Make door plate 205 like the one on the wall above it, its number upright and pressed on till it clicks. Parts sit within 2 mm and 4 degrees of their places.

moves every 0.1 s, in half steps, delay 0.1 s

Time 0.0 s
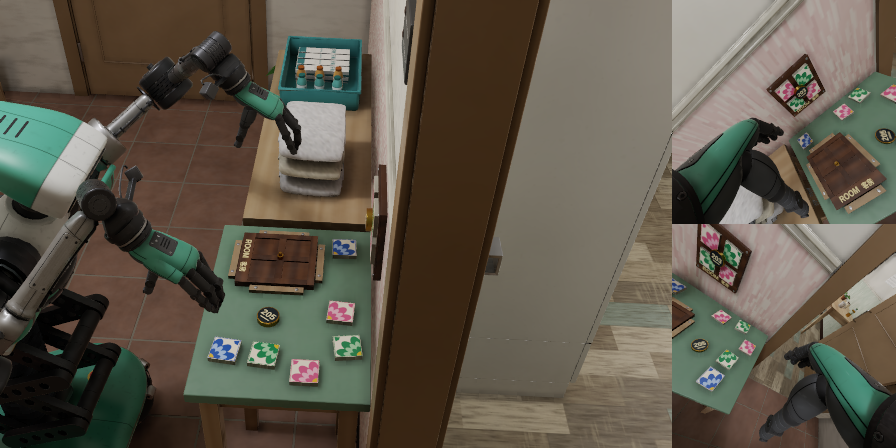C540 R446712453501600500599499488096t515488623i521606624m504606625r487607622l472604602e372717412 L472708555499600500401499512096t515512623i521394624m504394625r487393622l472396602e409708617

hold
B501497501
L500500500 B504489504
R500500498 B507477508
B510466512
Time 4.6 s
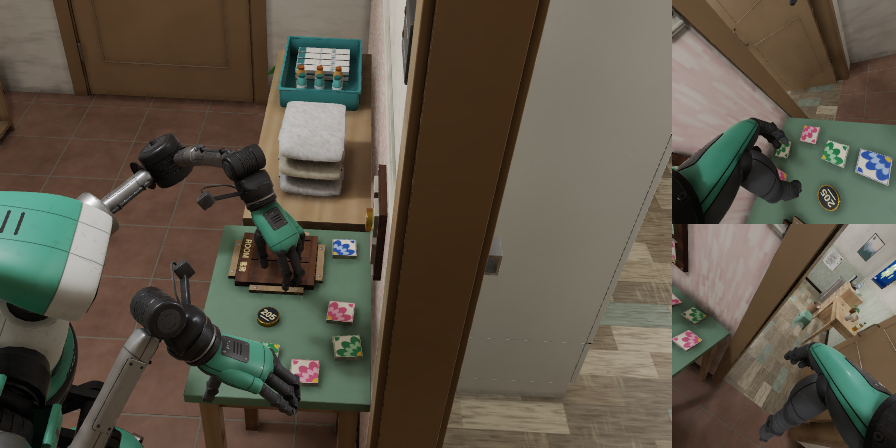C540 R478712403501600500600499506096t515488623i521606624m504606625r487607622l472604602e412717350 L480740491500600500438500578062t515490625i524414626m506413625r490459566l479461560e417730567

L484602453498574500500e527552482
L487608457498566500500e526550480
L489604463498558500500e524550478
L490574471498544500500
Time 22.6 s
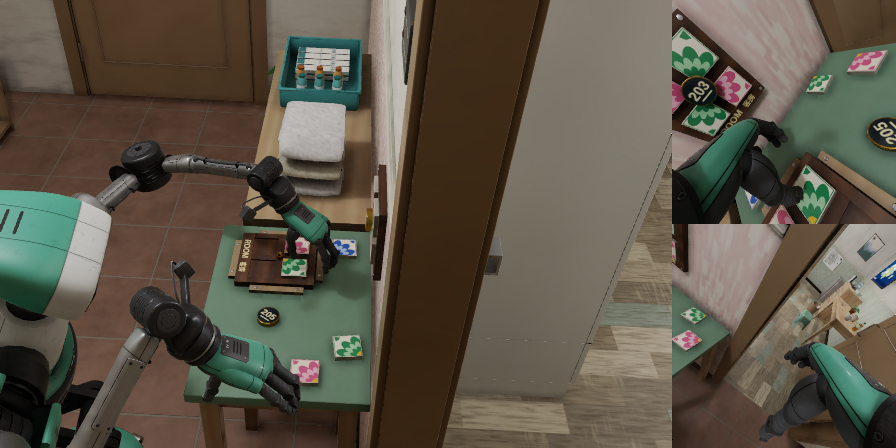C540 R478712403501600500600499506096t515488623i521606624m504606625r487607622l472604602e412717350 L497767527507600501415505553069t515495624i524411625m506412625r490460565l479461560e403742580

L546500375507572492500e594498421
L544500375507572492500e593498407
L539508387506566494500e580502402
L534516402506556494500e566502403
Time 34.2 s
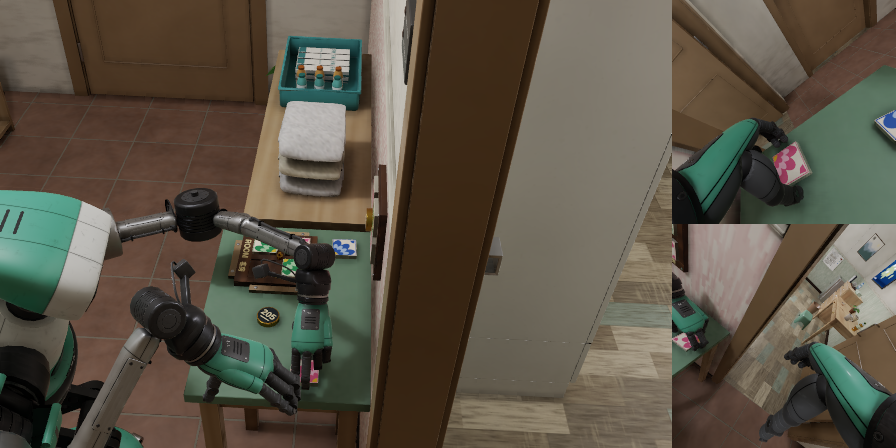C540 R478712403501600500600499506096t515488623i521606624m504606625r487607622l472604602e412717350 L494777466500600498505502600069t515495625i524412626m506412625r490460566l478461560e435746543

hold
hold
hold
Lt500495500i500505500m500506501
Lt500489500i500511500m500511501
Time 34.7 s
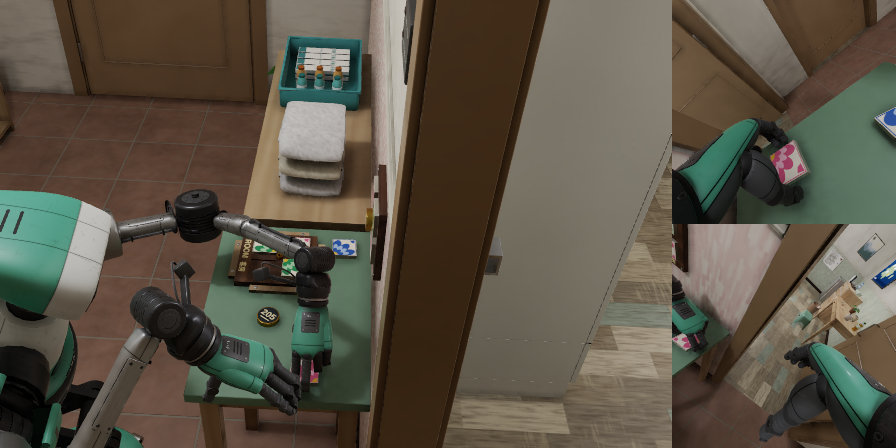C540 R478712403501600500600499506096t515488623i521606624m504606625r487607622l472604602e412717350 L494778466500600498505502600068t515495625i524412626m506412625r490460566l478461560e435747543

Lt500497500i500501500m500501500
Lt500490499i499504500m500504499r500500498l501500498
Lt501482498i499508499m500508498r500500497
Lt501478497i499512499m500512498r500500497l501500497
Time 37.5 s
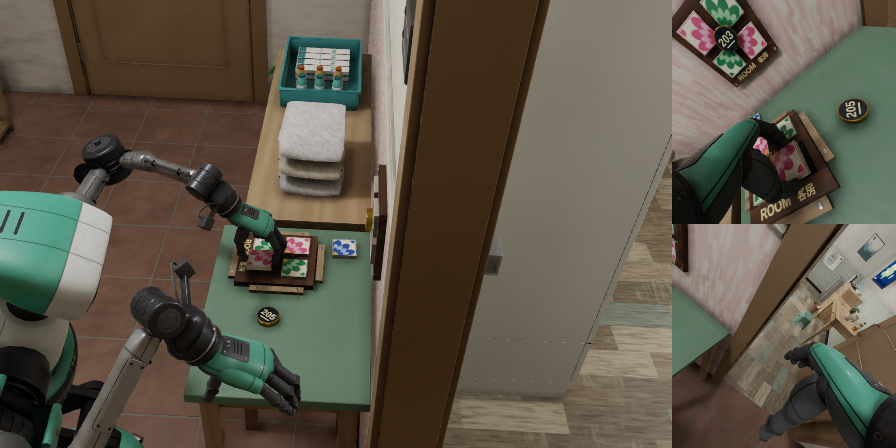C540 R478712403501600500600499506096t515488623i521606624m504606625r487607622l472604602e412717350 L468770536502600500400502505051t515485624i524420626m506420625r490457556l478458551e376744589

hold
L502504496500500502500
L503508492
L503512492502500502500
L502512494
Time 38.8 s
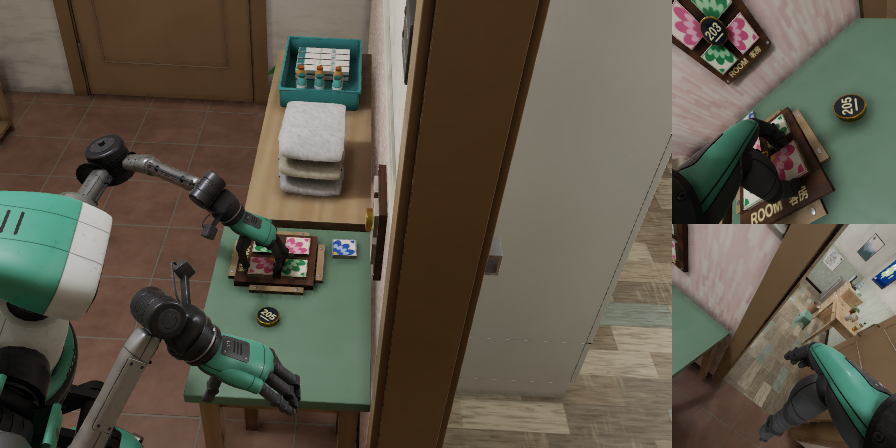C540 R478712403501600500600499506096t515488623i521606624m504606625r487607622l472604602e412717350 L468775535501600501400500505051t515485624i524420626m506420625r490457556l478458551e378744588

L500496500t500501500i500501500m500501500
Li500499500m500499500
Lt500501500i500498500m500498500
Lt500501500i500497500m500498500
L500498500t500502500i500497500m500497500
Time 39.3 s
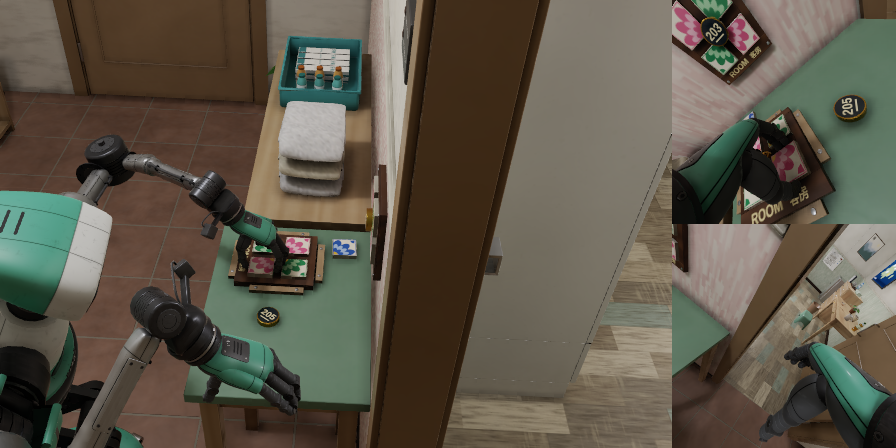C540 R478712403501600500600499506096t515488623i521606624m504606625r487607622l472604602e412717350 L468775535501600501400500505055t515488625i524418626m506418626r490457556l478458551e378744588

L500494500t500504500r500501502l500501501
L500490500t500503500r500501504l501502503
L500484500l501503504
L500476496500502500500r500501506l501501505
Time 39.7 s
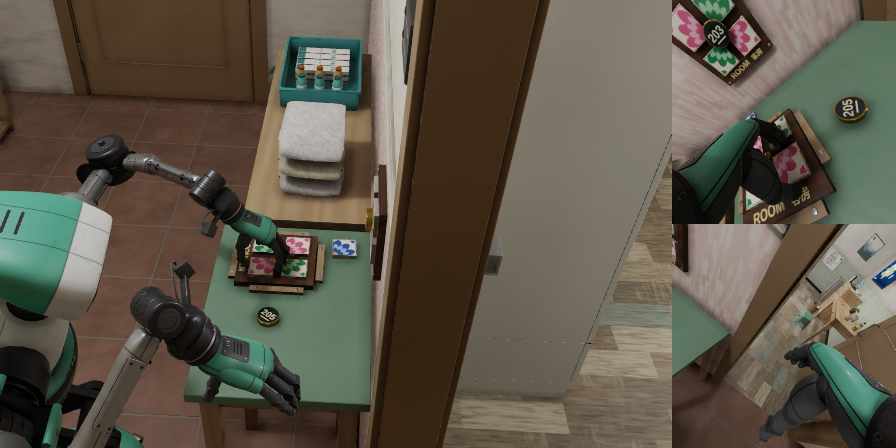C540 R478712403501600500600499506096t515488623i521606624m504606625r487607622l472604602e412717350 L469773535501600501400500505061t515491625i524415626m506415625r490459559l478460553e378744588

L501470482500506500500
L507470462498510500500r500501505l500500503
L513480433498518500500r500500502
L517494405500526500500r500500502l500500502e568486481
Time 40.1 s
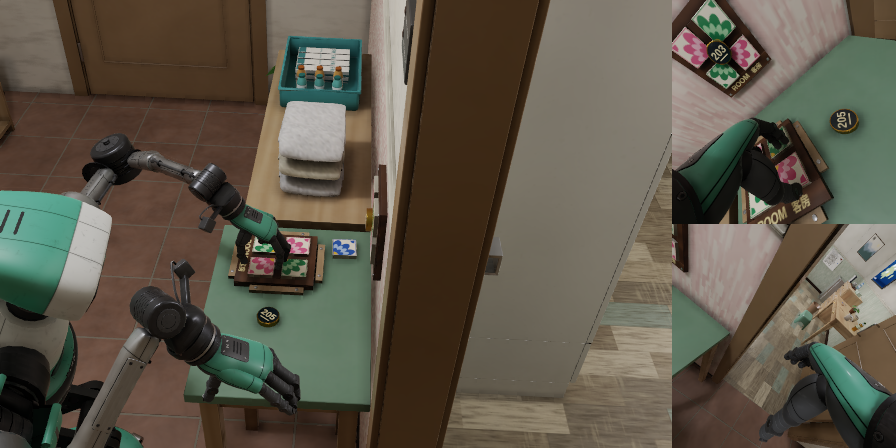C540 R478712403501600500600499506096t515488623i521606624m504606625r487607622l472604602e412717350 L470767529501600500401501511061t515491625i524415626m506415625r490460565l478461558e382743588

L520508395500530498500e570484475
L518516397498530498500
L512524419498524498500
L508530442500516498500
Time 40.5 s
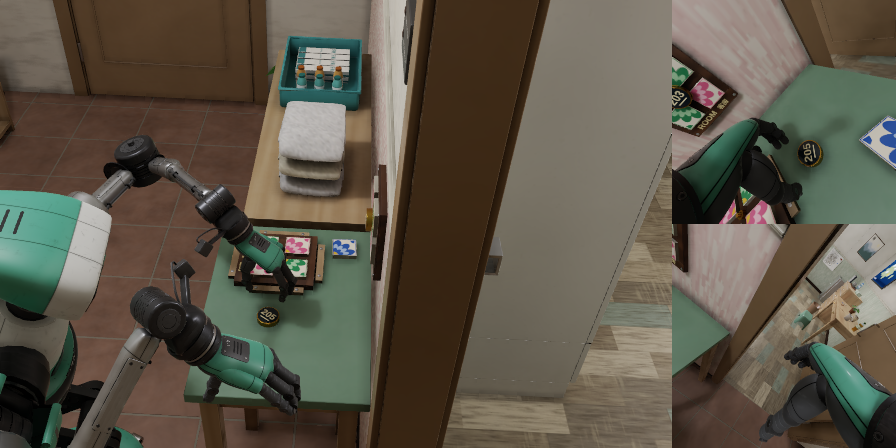C540 R478712403501600500600499506096t515488623i521606624m504606625r487607622l472604602e412717350 L474770507501600500405501532061t515491625i524415626m506415625r490460566l478461560e397740583

L507520466500508500500
L503506484498504500500
L500502494
L498504498
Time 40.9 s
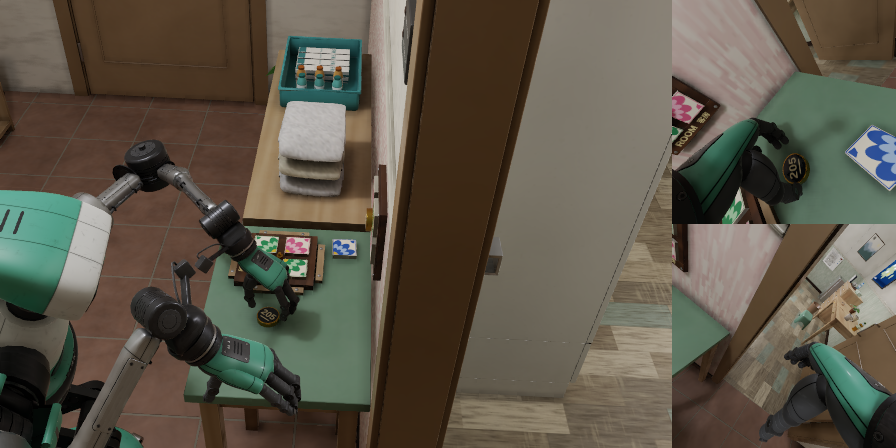C540 R478712403501600500600499506096t515488623i521606624m504606625r487607622l472604602e412717350 L475773501501600500407501538061t515491625i524415626m506415625r490460566l478461560e403741580

L500504500
hold
hold
hold
L496504502500502500500
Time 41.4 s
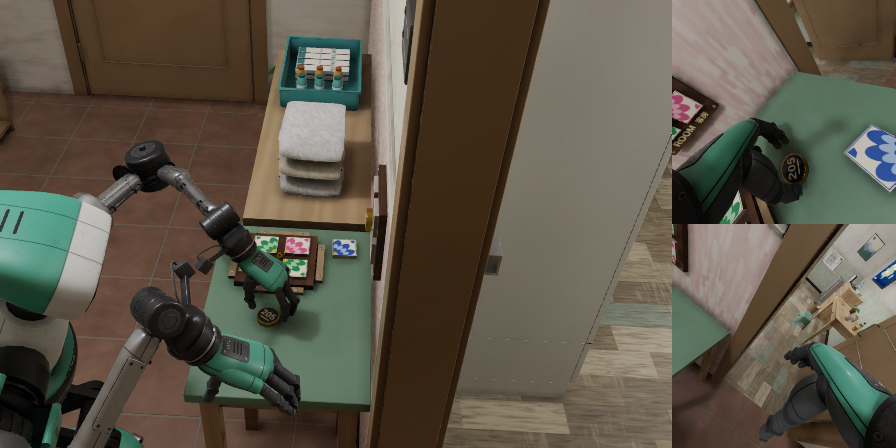C540 R478712403501600500600499506096t515488623i521606624m504606625r487607622l472604602e412717350 L475774501501600499407502538061t515491625i524415626m506415625r490460566l478461560e403741580

L492508503500504500500
L492514503500504500500
L496516504500504500500
L496518502
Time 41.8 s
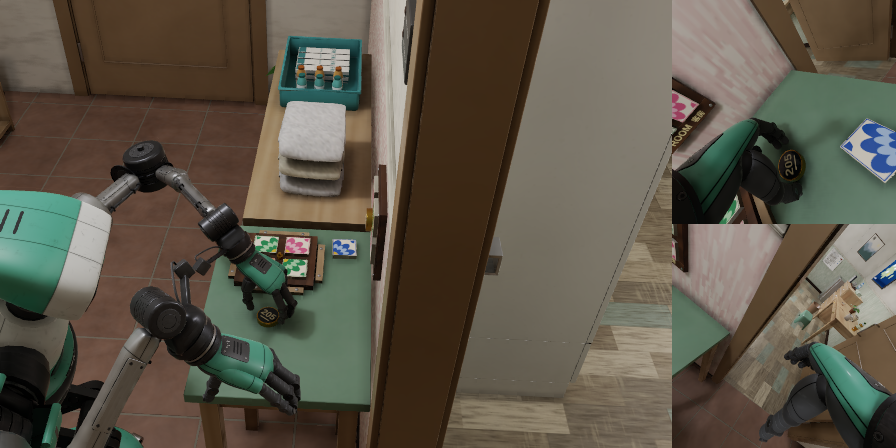C540 R478712403501600500600499506096t515488623i521606624m504606625r487607622l472604602e412717350 L474776501501600499408502540061t515491625i524415626m506415625r490460566l478461560e402742580

L498514500
L498510500
L500506500
L500504500
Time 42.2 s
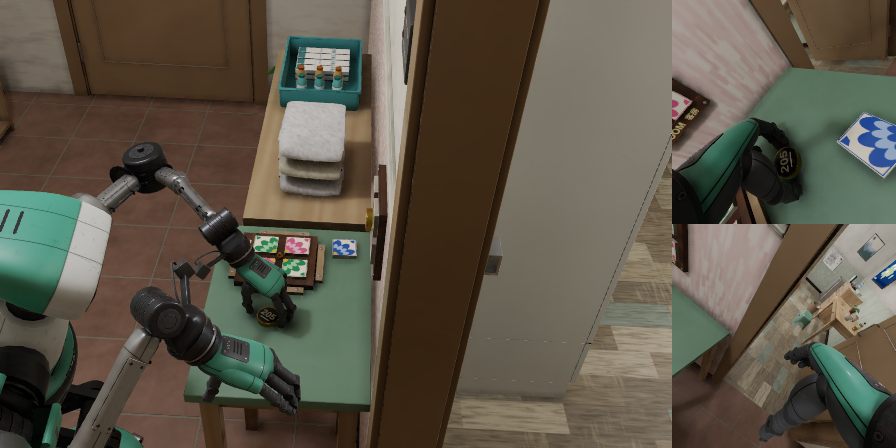C540 R478712403501600500600499506096t515488623i521606624m504606625r487607622l472604602e412717350 L473779502501600499409502541061t515491625i524415626m506415625r490460566l478461560e401743581

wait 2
L500500500t500495500i500504500m500506500
L500498500t500489500i500510500m500511500
Lt500489500i500511500m500512500
L498498500t500490500i500505500m500506500
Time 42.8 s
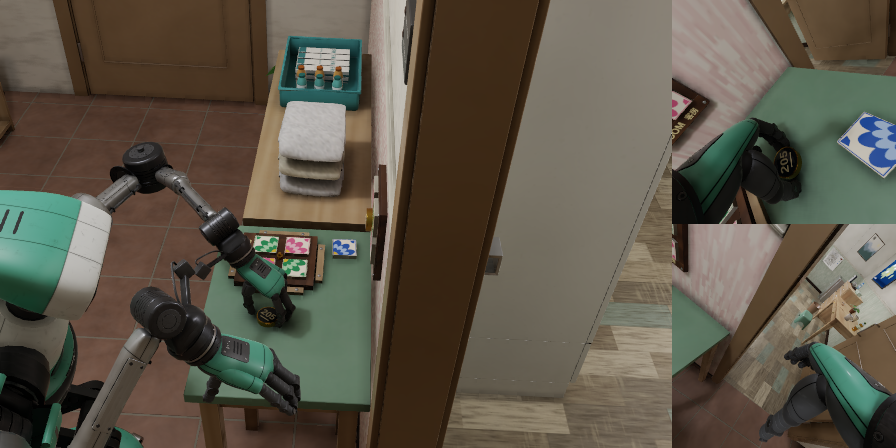C540 R478712403501600500600499506096t515488623i521606624m504606625r487607622l472604602e412717350 L474779502501600499409501541048t515485625i524422626m506423626r490460566l478461560e401743581

Lt500501500i500502500m500501500
L500498500t500497499i500502499m500503498r500500499l501500499
Lt500492499i499505499m500506498r500500497l501500497
Lt501488498i499505499
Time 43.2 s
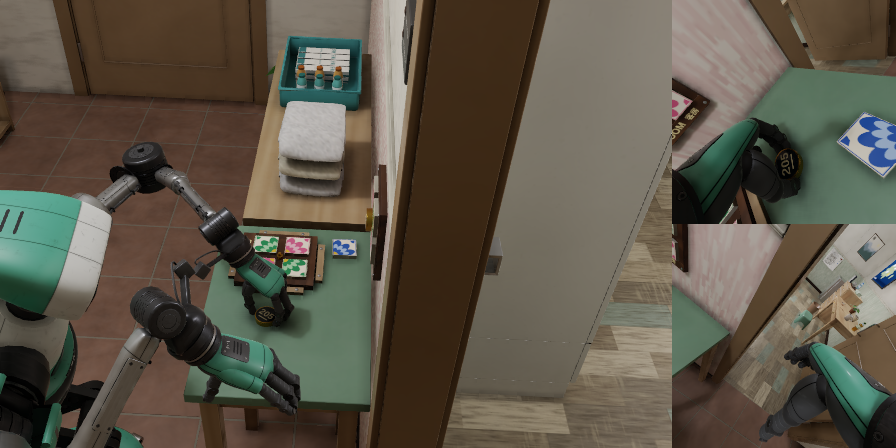C540 R478712403501600500600499506096t515488623i521606624m504606625r487607622l472604602e412717350 L473779502501600499409501541043t515484625i524426625m506425625r490460566l479461559e401743581

Lr500500497l501500497
Lt501488498i500506499m500507499r500500497
Ll501500498
Lr500500497l500500498
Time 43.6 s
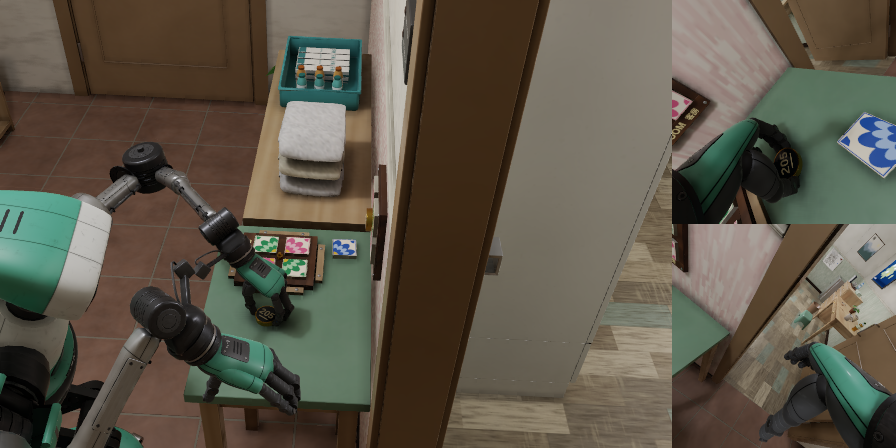C540 R478712403501600500600499506096t515488623i521606624m504606625r487607622l472604602e412717350 L474779502501600499409501541041t516482624i524427625m506426625r490460562l479461556e401743581

L498488500t500489498i499506499l500500498
L500476502500502500500
L501466516500510498500t500491499i499505500m500506499r500499497l500499498
L503460534500520500500t500492500i500504500m500505499
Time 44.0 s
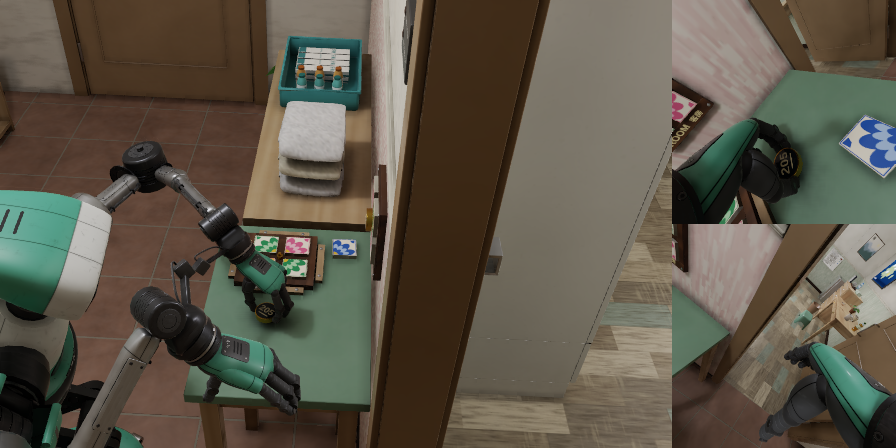C540 R478712403501600500600499506096t515488623i521606624m504606625r487607622l472604602e412717350 L474776502501600499409502542040t515482624i524427625m506427626r490460559l479461553e401743581

L505458561500536500500t500492499
L508460583500552500500t500490499r500499499l500499499
L510476605500564500500t500488498i499505499e467500513
L511490615500572500500m500506498r500499499l500499499
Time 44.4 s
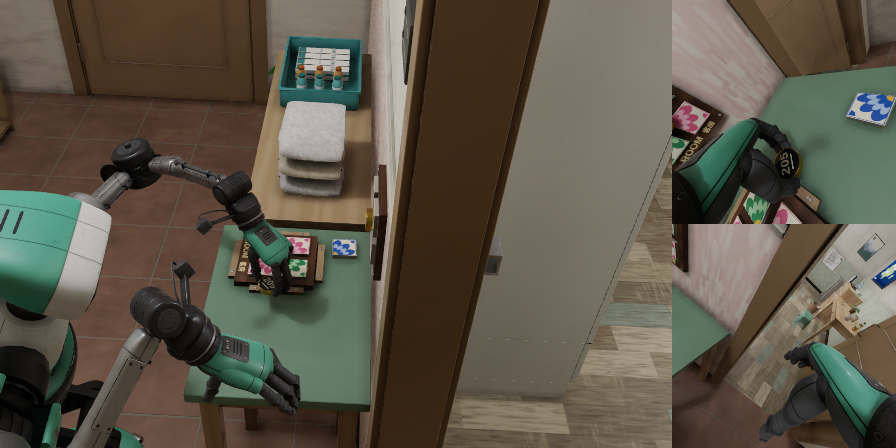C540 R478712403501600500600499506096t515488623i521606624m504606625r487607622l472604602e412717350 L475767517501600499427502568041t515483625i524428626m507427626r490459557l478459551e394743584

L512496609500570500500t501488498r499499499
L509500593502562500500
L507502569502548500500r500499500
L504502546502532500500
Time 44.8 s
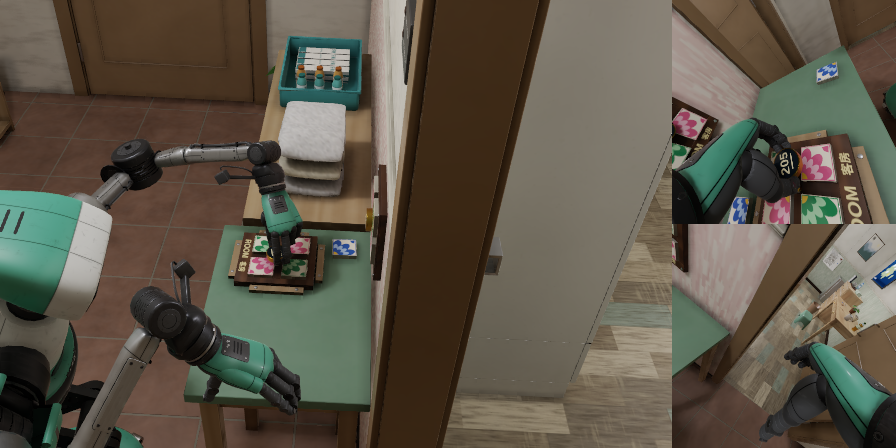C540 R478712403501600500600499506096t515488623i521606624m504606625r487607622l472604602e412717350 L477767539501600498466502594040t515483624i524428626m507427625r490458556l478458551e394743584

L502502528502520500500
L501504514502510500500
L500506506
L500506502
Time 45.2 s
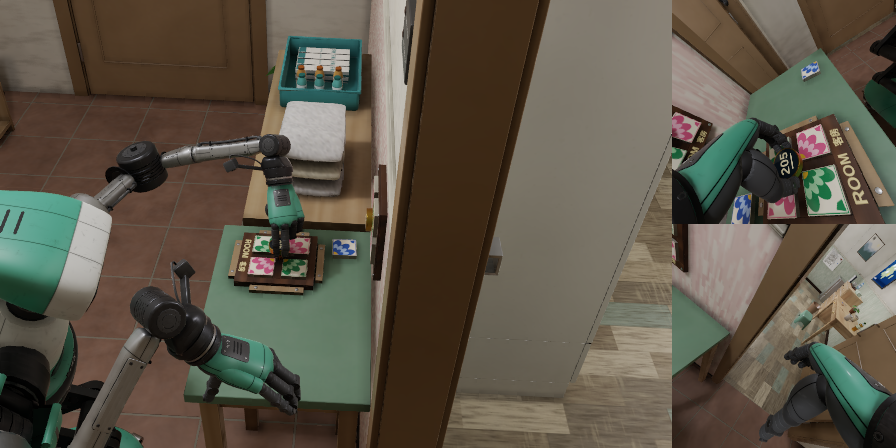C540 R478712403501600500600499506096t515488623i521606624m504606625r487607622l472604602e412717350 L478768544501600498479502598040t515483624i524428626m507427625r490457556l478458551e398744583

hold
hold
hold
L500502498502506504500
L500506498501510510500
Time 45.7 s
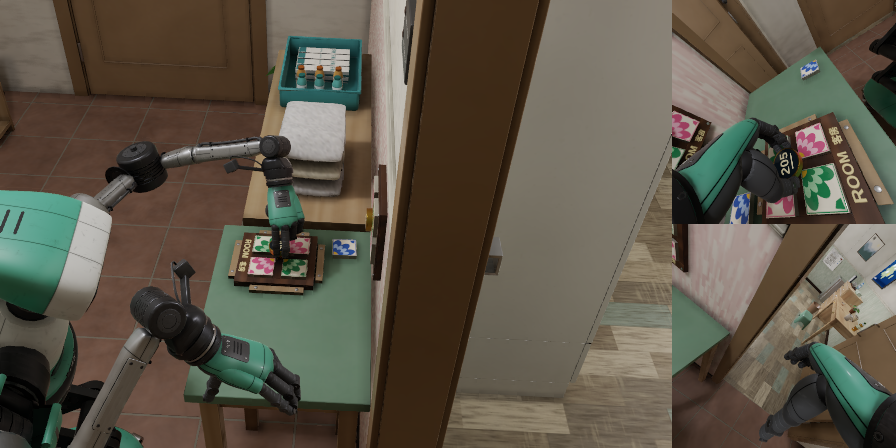C540 R478712403501600500600499506096t515488623i521606624m504606625r487607622l472604602e412717350 L478768544500600498479502598040t515483624i524428626m507427625r490457556l478458551e397744583

L500508498501508508500
L500508498502504504500
L500508498502502502500
L500510500
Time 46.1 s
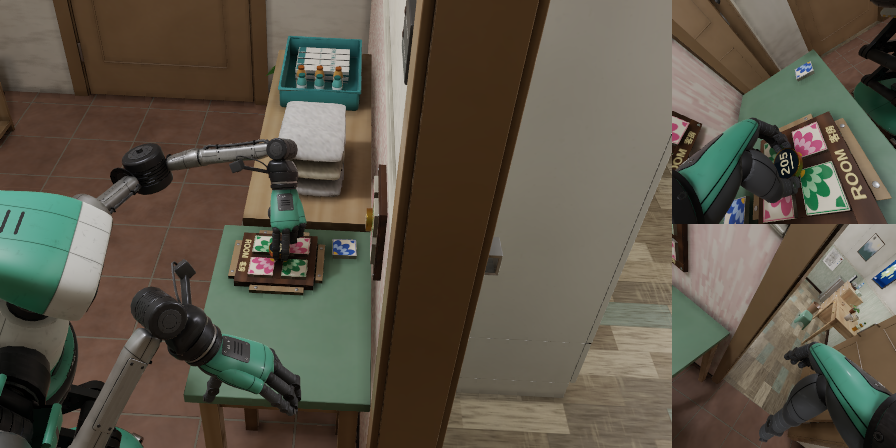C540 R478712403501600500600499506096t515488623i521606624m504606625r487607622l472604602e412717350 L478770544495600500484500599040t515483624i524428626m507427625r490457556l478458551e401744581

L500510500
L500508500
L498504500
hold
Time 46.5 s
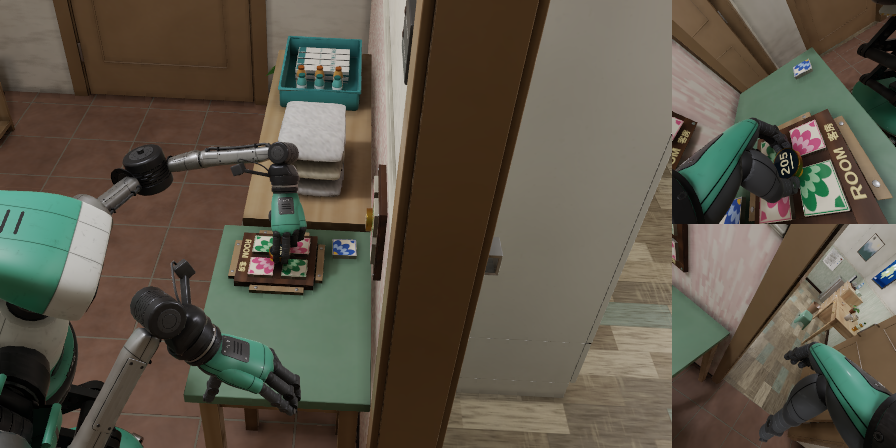C540 R478712403501600500600499506096t515488623i521606624m504606625r487607622l472604602e412717350 L478772544495600500484499599040t515483624i524428626m507427625r490457556l478458551e401745581

hold
Lt500491499i500504499m500504499
L500496500t500497500i500501500m500502500
Lt500501500i500499500m500499500
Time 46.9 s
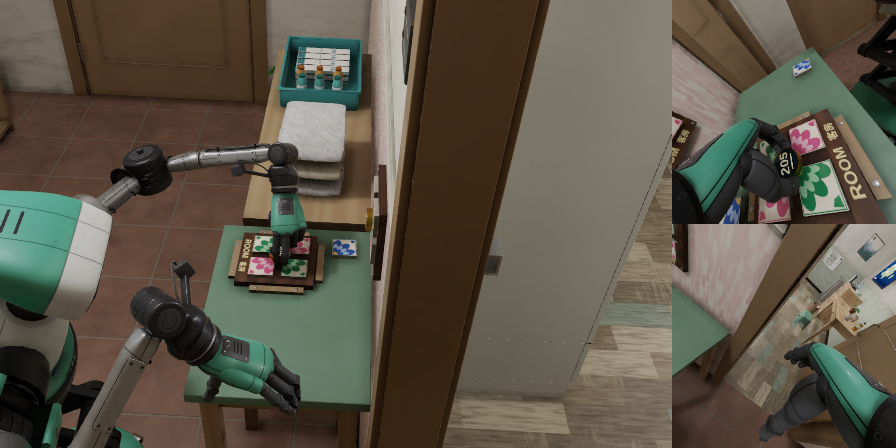C540 R478712403501600500600499506096t515488623i521606624m504606625r487607622l472604602e412717350 L478773544495600500484499599041t515483624i524428625m507427625r490457556l478458551e401745581

Lt500501500i500499500m500499500
Lt500501500i500498500m500498500
L498498500t500502500i500498500m500498500
L498490500498500494500t500505500i500493500m500494500r500501501l500501501
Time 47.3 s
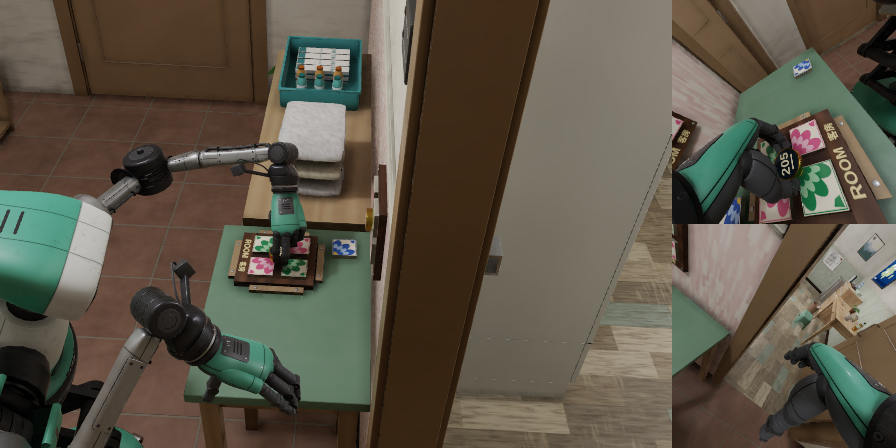C540 R478712403501600500600499506096t515488623i521606624m504606625r487607622l472604602e412717350 L478772544495600500484499599045t515485625i524426626m507424626r490457556l478458551e401745581

L496482502497500488500t500506500i500492500m500493500r500502504
L496480502t500502500l501502505
L498482504498500498500r500501507l501501504
L500488500
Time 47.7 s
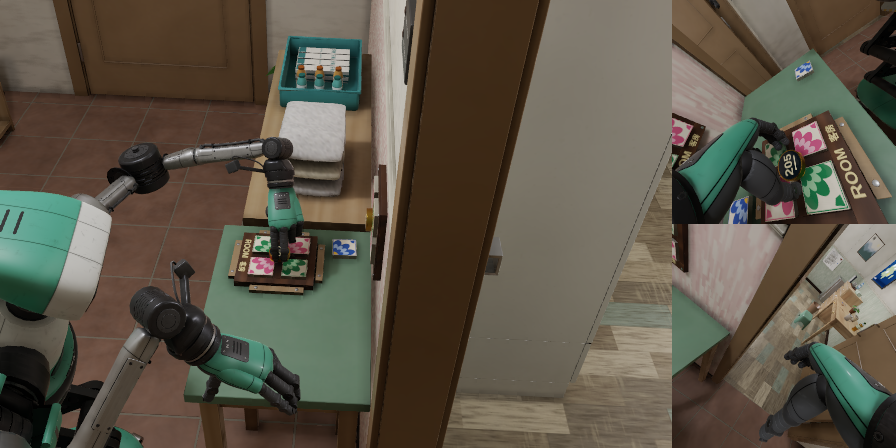C540 R478712403501600500600499506096t515488623i521606624m504606625r487607622l472604602e412717350 L478769544500600499484501599057t515490625i524418626m507418626r490459560l478460554e399745582

Lr500500504l500500502
L498498500r500500502
Ll500500502
Lr500500501l500500502
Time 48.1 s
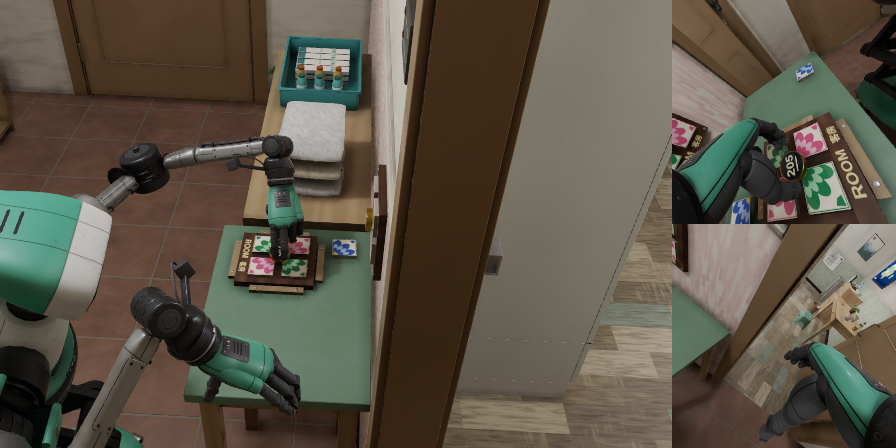C540 R478712403501600500600499506096t515488623i521606624m504606625r487607622l472604602e412717350 L478768544500600498484502599057t515489625i524417626m507417626r490460565l478460557e399744582

hold
L503498490l500500502
L506498470e510492495
L507498458
L507500460
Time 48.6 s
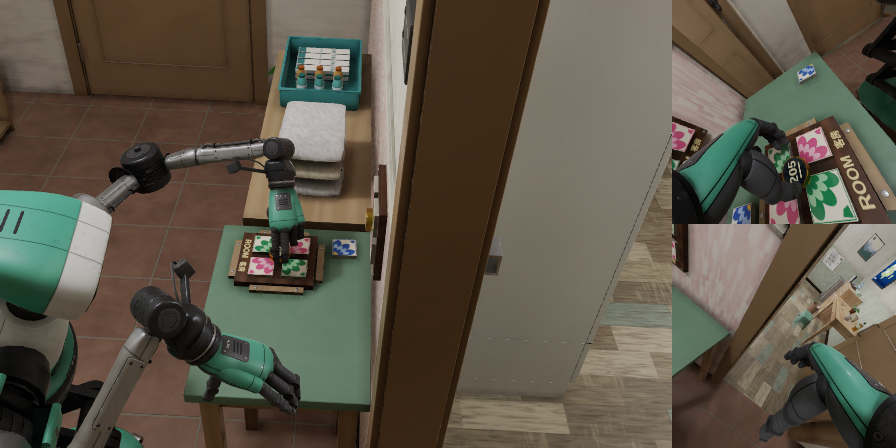C540 R478712403501600500600499506096t515488623i521606624m504606625r487607622l472604602e412717350 L478768540500600498484502599057t515489625i524417626m507417626r490460566l478460559e400744581

L504504472
L503508488
L500510498
L498510500
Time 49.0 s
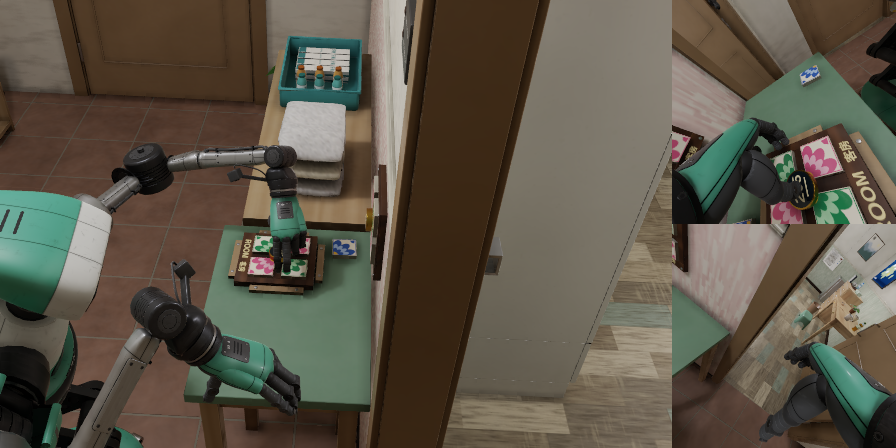C540 R478712403501600500600499506096t515488623i521606624m504606625r487607622l472604602e412717350 L479769536500600498484502599057t515489625i524417626m507417626r490460566l478460560e402744581

L498512500
L500516500
L500522502t501499500
L502526502
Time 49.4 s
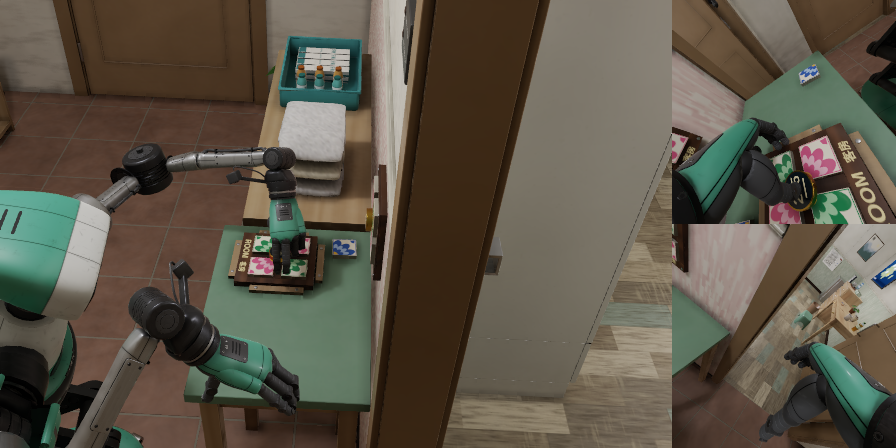C540 R477712403501600500600499506096t515488623i521606624m504606625r487607622l472604602e412717350 L479770535500600499484501599058t514490624i524417626m507417626r490460566l478460560e401744581

L502526504t502498500
L502526504
Lt502497501
Lt503497501
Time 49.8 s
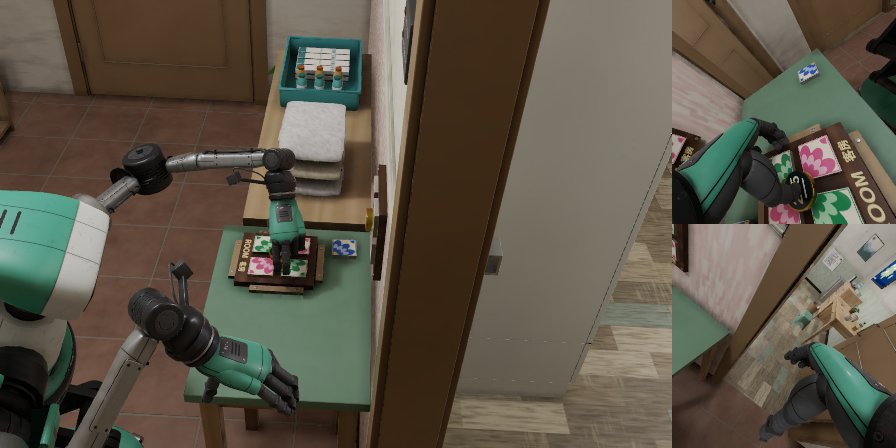C540 R477712403501600500600499506096t515488623i521606624m504606625r487607622l472604602e412717350 L479770535501600500484500599058t514491624i524417626m507417626r490460566l478460560e402744581

Lt503496501
L502528504
L502530504t503496501
L500532504
Lt503495501
L502532504t504495501
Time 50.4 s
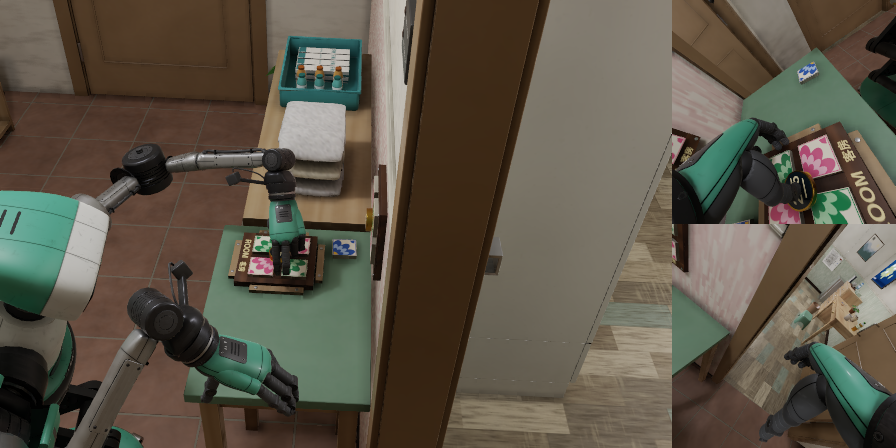C540 R477712403501600500600499506096t515488623i521606624m504606625r487607622l472604602e412717350 L479770535501600501484499599058t514490624i524417626m507417626r490460566l478460560e402744581

hold
Lt505495501
L502524504t505501501i499494499m500494499
L502508504t505509501i499489499m500489499
L502496504t505513501i500488500m500488500
L500486504t505515500
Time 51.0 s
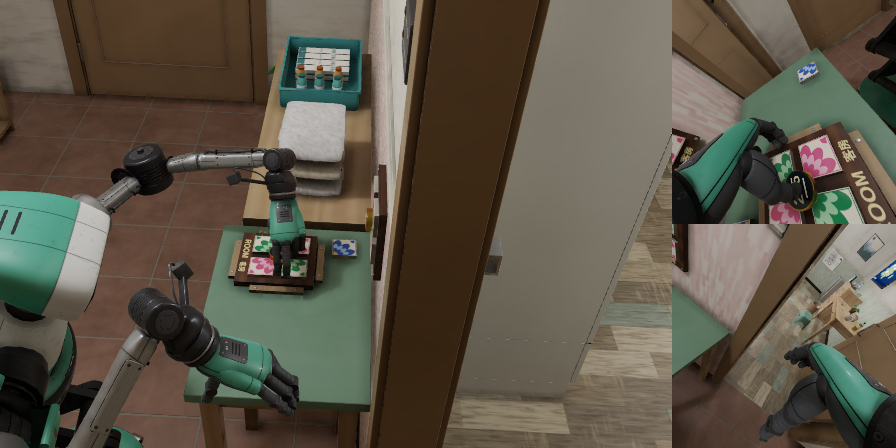C540 R477712403501600500600499506096t515488623i521606624m504606625r487607622l472604602e412717350 L479770535500600501485499599064t515490625i523412625m507411625r490460566l478460560e402744580

L493466508t501510499
L487446511t497501499
L482434521e494476502
L475424532t497498500e490472503
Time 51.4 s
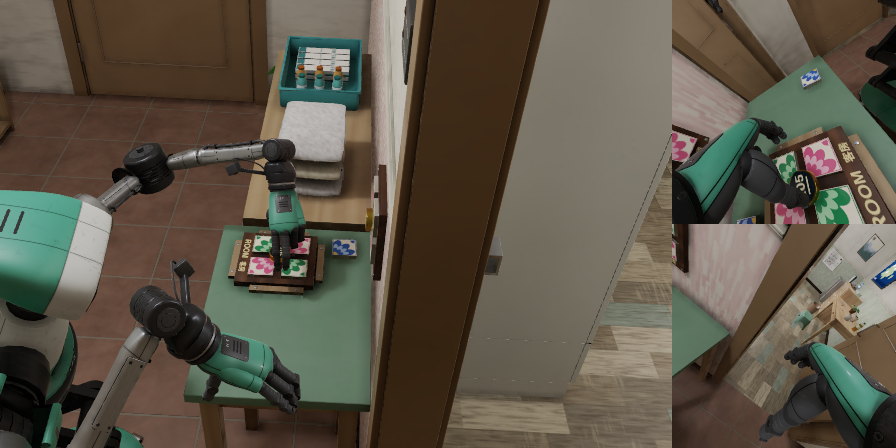C540 R478712403501600500600499506096t515488623i521606624m504606625r487607622l472604602e412717350 L478763537500600499484501599086t518505625i524404625m507404626r490460566l478460560e402743580

L471426540
L467436542
L473452534
L482472521
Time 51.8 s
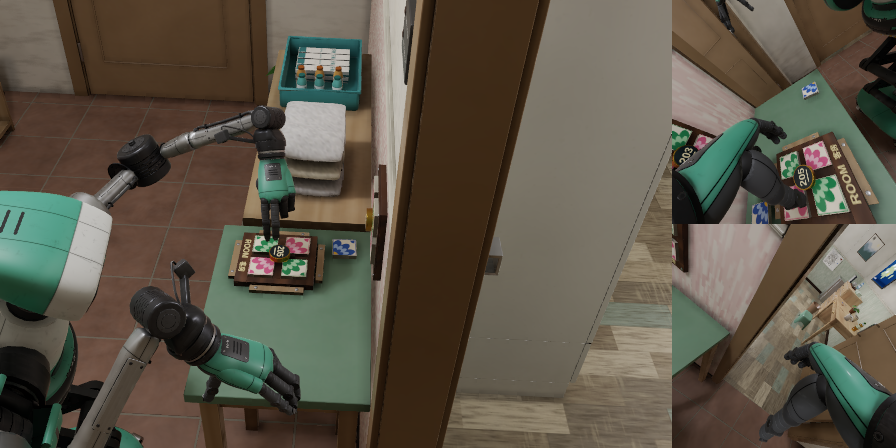C540 R478712403501600500600499506096t515488623i521606624m504606625r487607622l472604602e412717350 L473750544500600498484502599084t515503625i524404625m507404626r490460566l478460560e399738581

L491488511
hold
hold
hold
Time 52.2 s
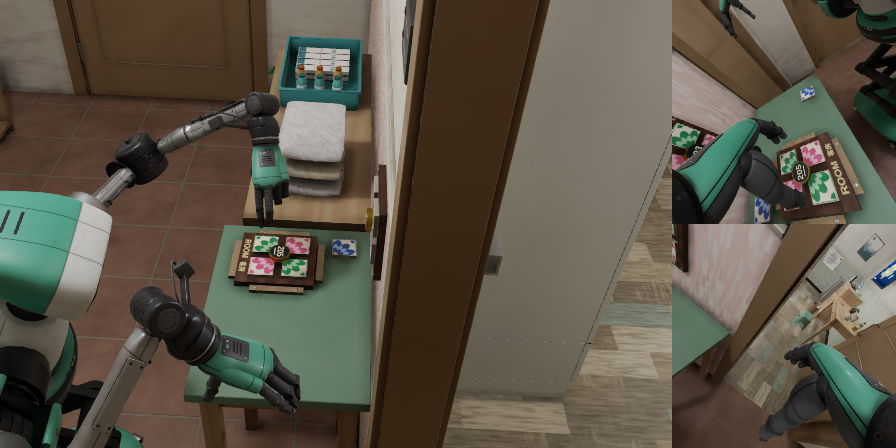C540 R478712403501600500600499506096t515488623i521606624m504606625r487607622l472604602e412717350 L470744548500600498484502599084t515503625i524404625m507404626r490460566l478460560e398737582

hold
hold
hold
hold
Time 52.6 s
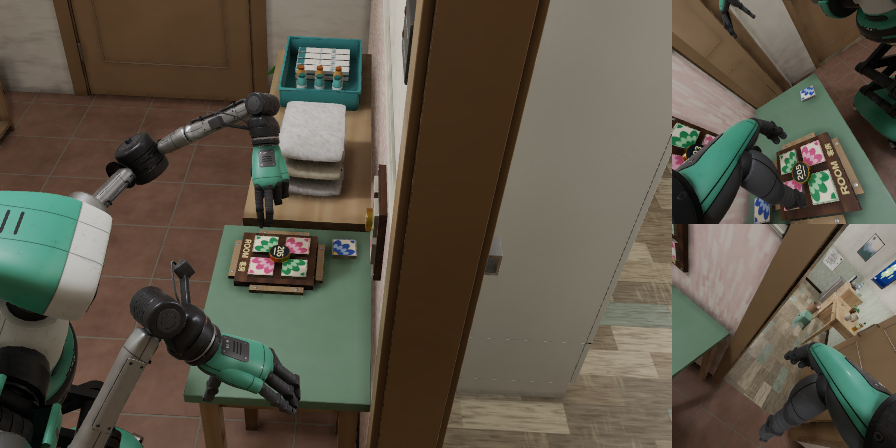C540 R478712403501600500600499506096t515488623i521606624m504606625r487607622l472604602e412717350 L470744548500600498484502599084t515503625i524404625m507404626r490460566l478460560e398737582

hold
hold
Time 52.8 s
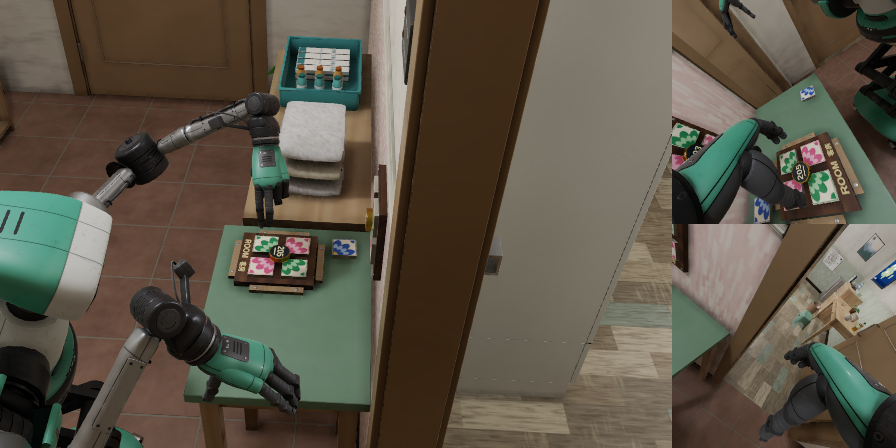C540 R478712403501600500600499506096t515488623i521606624m504606625r487607622l472604602e412717350 L470744548500600498484502599084t515503625i524404625m507404626r490460566l478460560e398737582

L500500500
hold
hold
L500500500
done
